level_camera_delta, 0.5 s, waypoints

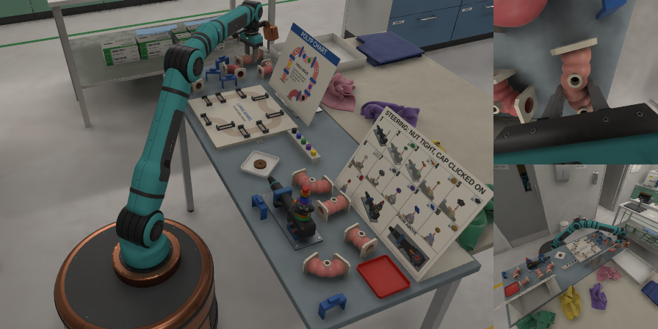R 17 967 1972, 0 100 0, -64 0 77, 40. Base. Camera 1848, 0 63 78, 100 0 0

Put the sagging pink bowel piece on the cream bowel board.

R496463489501506500490 B500500500
